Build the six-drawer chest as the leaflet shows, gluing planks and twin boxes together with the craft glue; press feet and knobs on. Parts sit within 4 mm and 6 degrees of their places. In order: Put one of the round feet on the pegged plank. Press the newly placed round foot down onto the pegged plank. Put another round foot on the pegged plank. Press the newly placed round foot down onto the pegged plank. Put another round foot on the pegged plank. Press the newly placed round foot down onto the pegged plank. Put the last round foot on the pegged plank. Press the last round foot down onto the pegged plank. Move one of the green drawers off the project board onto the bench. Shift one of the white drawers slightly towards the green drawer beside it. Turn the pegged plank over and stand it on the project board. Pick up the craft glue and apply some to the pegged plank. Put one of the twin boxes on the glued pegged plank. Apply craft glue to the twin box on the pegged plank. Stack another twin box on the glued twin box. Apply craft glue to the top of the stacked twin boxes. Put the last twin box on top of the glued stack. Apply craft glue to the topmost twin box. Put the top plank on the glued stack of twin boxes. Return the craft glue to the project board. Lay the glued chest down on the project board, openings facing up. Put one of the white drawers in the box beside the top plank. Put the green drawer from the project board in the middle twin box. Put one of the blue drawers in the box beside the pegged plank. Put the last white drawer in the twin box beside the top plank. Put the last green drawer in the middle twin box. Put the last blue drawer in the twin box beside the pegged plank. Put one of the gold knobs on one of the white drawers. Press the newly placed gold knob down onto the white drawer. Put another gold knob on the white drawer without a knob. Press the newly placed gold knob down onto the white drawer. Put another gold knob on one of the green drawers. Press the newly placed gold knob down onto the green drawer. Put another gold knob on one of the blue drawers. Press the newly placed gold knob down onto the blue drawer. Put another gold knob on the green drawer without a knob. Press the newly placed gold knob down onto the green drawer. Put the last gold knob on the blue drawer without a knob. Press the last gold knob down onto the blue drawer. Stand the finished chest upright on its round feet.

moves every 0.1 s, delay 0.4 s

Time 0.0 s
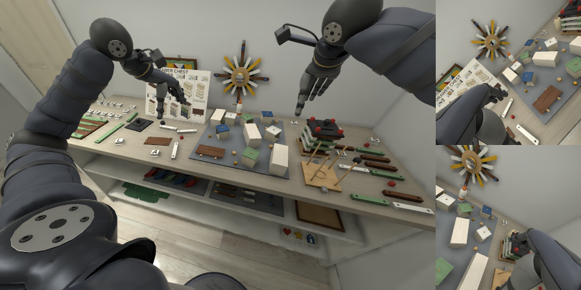C541 R567547356500600500549500587096t515488623i521606624m504606625r487607622l472604602e600527273 L466556367500600500451500413096t515512623i521394624m504394625r487393622l472396602e396557321 E529542

hold
B500500503
B500500511
B500500523
L498500500 B500500536
B500500546
R497500500 B500500555
L499500499 B500500562
R499499500 B500500569
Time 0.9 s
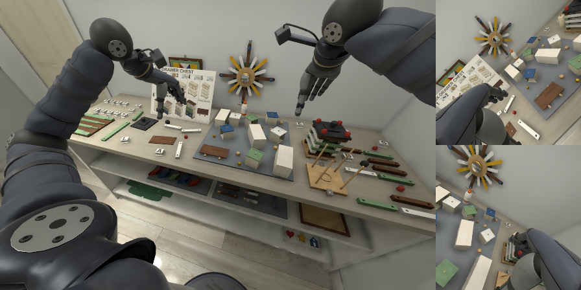C541 R567547356500600500549500587096t515488623i521606624m504606625r487607622l472604602e600527272 L466556367500600500451500413096t515512623i521394624m504394625r487393622l472396602e397557322 E529542

B500500573
B500500577
R499500500 L499500500 B500500579
B500500579
B500500576
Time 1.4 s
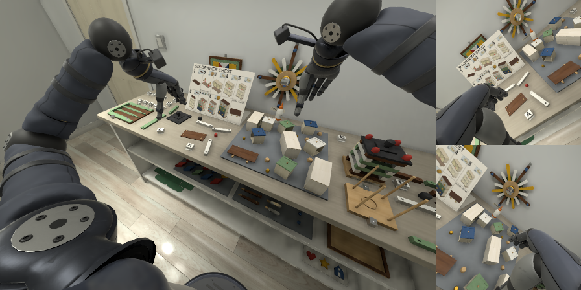C541 R566547356500600500549500587096t515488623i521606624m504606625r487607622l472604602e601527270 L465556367500600500451500413096t515512623i521394624m504394625r487393622l472396602e398557323 E529542

B500500572
B500500567
L501499499 B500500561
R501500499 B500500553
B500500543
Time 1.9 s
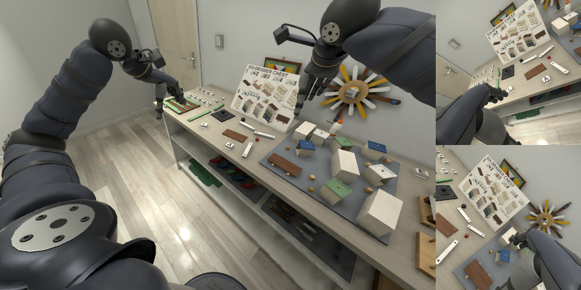C541 R566547356500600500549500587096t515488623i521606624m504606625r487607622l472604602e601527271 L465556367500600500451500413096t515512623i521394624m504394625r487393622l472396602e398557323 E529542

R502500499 B500500532
L502500500 B500500521
R502500499
R502500499 L502500500 B503500496
B511500482
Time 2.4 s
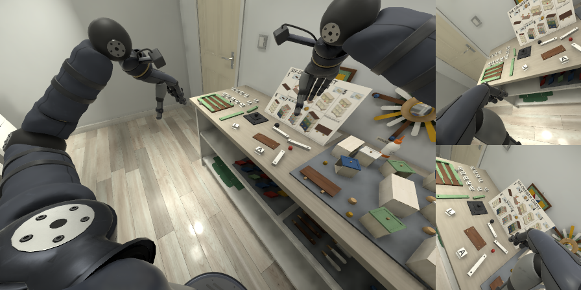C541 R566547356500600500549500587096t515488623i521606624m504606625r487607622l472604602e601527272 L465556367500600500451500413096t515512623i521394624m504394625r487393622l472396602e397557321 E529542

B520499467
R505502502 L504501503 B529499454
L505501503 B536498444
L504500501 B541498435
B544497429
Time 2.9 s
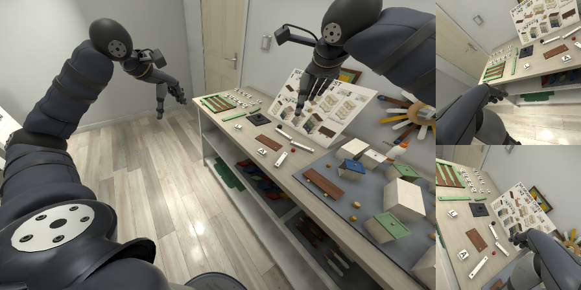C541 R567547356501600500549500587096t515488623i521606624m504606625r487607622l472604602e600527275 L466556367501600500451500413096t515512623i521394624m504394625r487393622l472396602e395557319 E529542

B546497427
B546497427
B544497431
B540497437
B534498446
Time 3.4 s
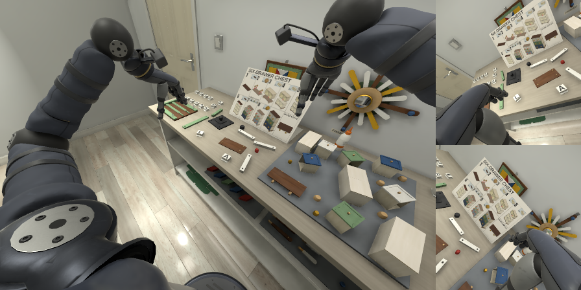C541 R567547356500600500549500587096t515488623i521606624m504606625r487607622l472604602e598527274 L466556367500600500451500413096t515512623i521394624m504394625r487393622l472396602e392557316 E529542

B527499458
B519499472
R497498498 L497499498 B510499485
R496498499 L496499498
hold
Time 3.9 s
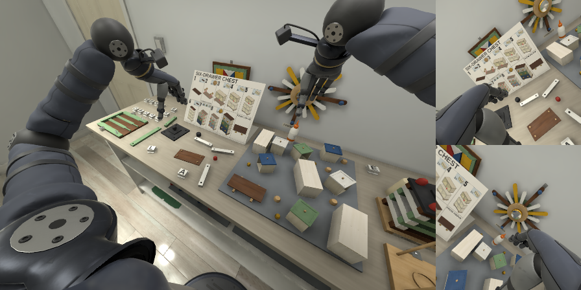C541 R567548356500600500549500587096t515488623i521606624m504606625r487607622l472604602e598527273 L466556367500600500451499413096t515512623i521394624m504394625r487393622l472396602e393557318 E529542

hold
hold
hold
hold
hold
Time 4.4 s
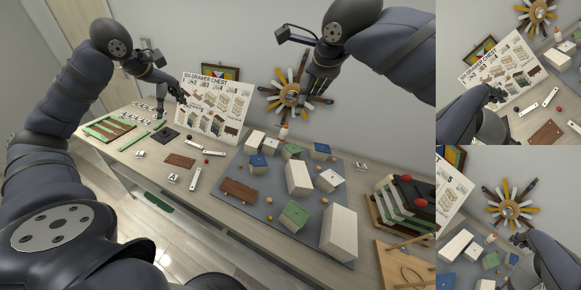C541 R567547356500600500549500587096t515488623i521606624m504606625r487607622l472604602e600527274 L466556367500600500451500413096t515512623i521394624m504394625r487393622l472396602e396557321 E529542

B500500500
Lm500502500
Li498500500m500519499r500511501l500502501
Li496500500m500544485r500542494l502524507
Li495500500m501555462r502563467l506554496
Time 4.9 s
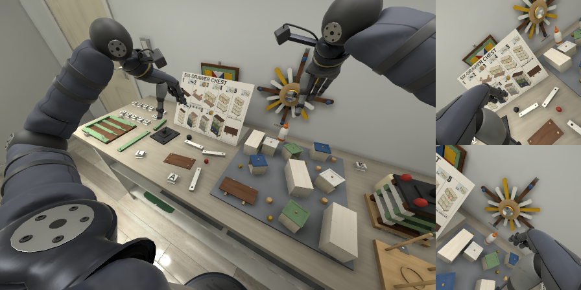C541 R567547356500600500549500587096t515488623i521606624m504606625r487607622l472604602e600527273 L466556367500600500451500413096t515512623i521394624m504394625r487393622l472396602e396557321 E529542

Lm502541456r503551448l507561468
Li498500500m502517469r502523457l505538455
Ll501510466
Lm500501494l500499484
Lm500500496r500500498
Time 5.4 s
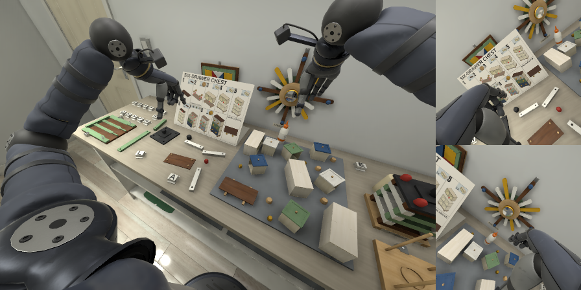C541 R567547356500600500549500587096t515488623i521606624m504606625r487607622l472604602e600527273 L466556367500600500451500413076t515512623i517395624m505448599r488450602l476438605e396557321 E529542

Lr500499496l501500496 E490500
Lr500500498 E464500
Lr500500498 E432500
Lr500500499 E408500
E402500
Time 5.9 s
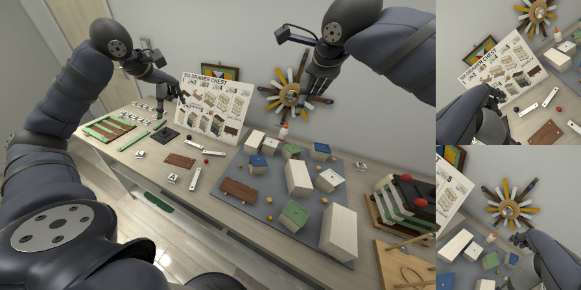C541 R566547356500600500549500587096t515488623i521606624m504606625r487607622l472604602e600527273 L466556367500600500451500413072t515512623i515394624m506456575r490461570l478461561e395557321 E529542

E418500
hold
hold
hold
hold
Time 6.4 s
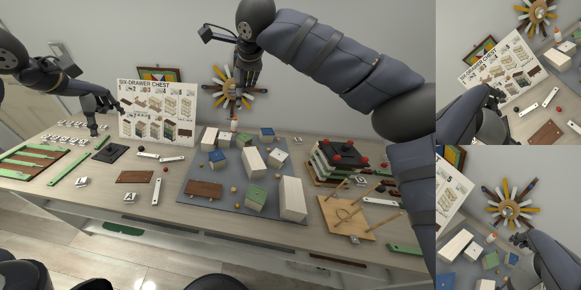C541 R522547370500600500518500598096t515488623i521606624m504606625r487607622l472604602e581527303 L423556347500600500483500402072t515512623i515394624m506456575r490460567l479461559e372557280 E509542

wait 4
R499501499500500501500
R498502498499500502500
R496504497497500504500e502501500
R493506495495499506500e502500500
R491508493494499508500e504501500
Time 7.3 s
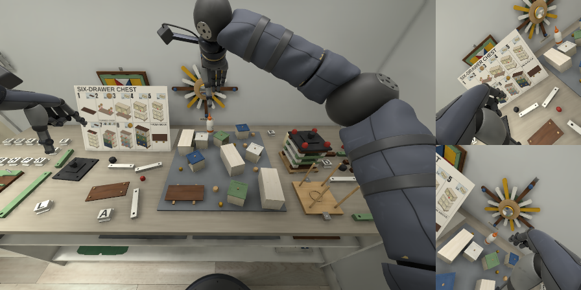C541 R498547371500600500500500600096t515488623i521606624m504606625r487607622l472604602e568527316 L405556332500600500500500400072t515512623i515394624m506456575r490460567l479461559e366557257 E499542

R489509491493500510500e506503500
R487510489492501512500e507503500
R485511486490501514500e508503500
R484511484487501515500e508505500
R483509482485502517500e507505501
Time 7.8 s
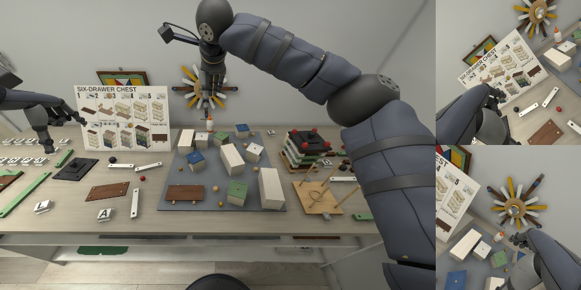C541 R494550369491599493499506600096t515488623i521606624m504606625r487607622l472604602e569528316 L405556332500600500500500400072t515512623i515394624m506456575r490460567l479461559e366557257 E499542

R482507480483504518500e510505500
R481505477480505520500e510505500
R481502476477506521500e512506499
R482499476475508521500e512507499
R484494478473510522500e513507499
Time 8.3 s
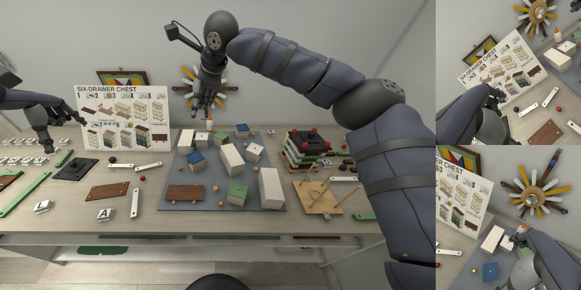C541 R485555361465590474497526596096t515488623i521606624m504606625r487607622l472604602e573530316 L405556332500600500500500400072t515512623i515394624m506456575r490460567l479461559e366557257 E499542

R485490480470512522500e513508499
R487484484467514522500e514507498
R490480488464515522500e515506497
R495475495462517522500e517506496
R500471503460518521500e518505495
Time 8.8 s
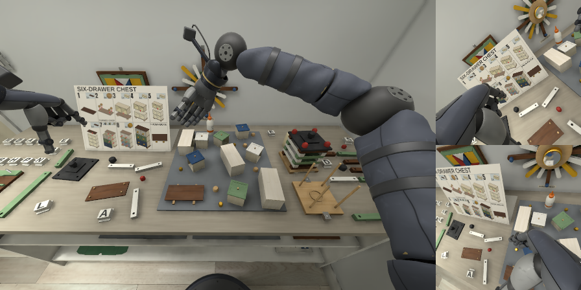C541 R474555348434558452493559581096t515488623i521606624m504606625r487607622l472604602e579533315 L405556332500600500500500400072t515512623i515394624m506456575r490460567l479461559e366557257 E499542

R505466511459519521500e518503494
R512463519458521522500e520500492
R520461527458523522500e522498490
R529460533458524523500e525496487
R537461537458524524500e525493485
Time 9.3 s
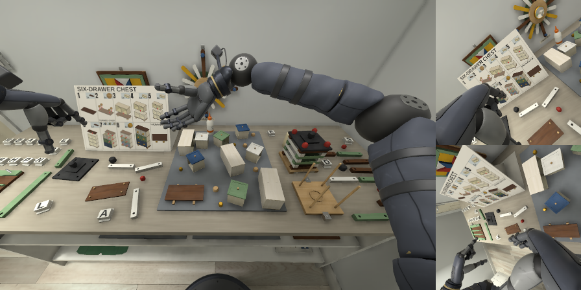C541 R468540343408486463475593528096t515488623i521606624m504606625r487607622l472604602e588536313 L405556332500600500500500400072t515512623i515394624m506456575r490460567l479461559e366557257 E499542

R546465539458524524500e526490482
R553471538457525524500
R559477534458525525500
R563486528459524525500
R565496522459523525500e526492475
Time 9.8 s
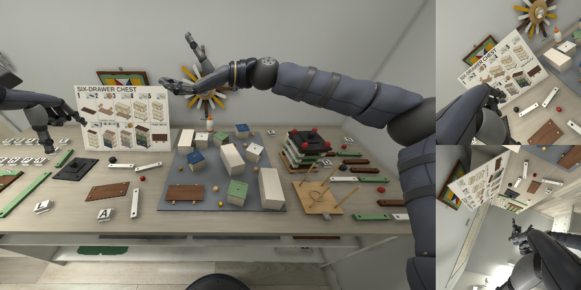C541 R481517361424444532436574477096t515488623i521606624m504606625r487607622l472604602e600534307 L405556332500600500500500400072t515512623i515394624m506456575r490460567l479461559e366557257 E499542

R564505513460523524500e525494474
R561514504460522523500
R556521496461520523500
R551526488462519522500
R545530480463519521500
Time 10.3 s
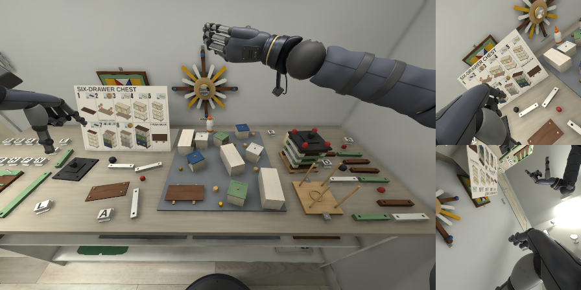C541 R515509380476472593403514479096t515488623i521606624m504606625r487607622l472604602e614529295 L405556332500600500500500400072t515512623i515394624m506456575r490460567l479461559e366557257 E499542

R539531473465517519500
R533531467467516517500e515501476
R527530463468514515500e513500477
R522528461470513513500e511503480
R518526460472512512500e510505482
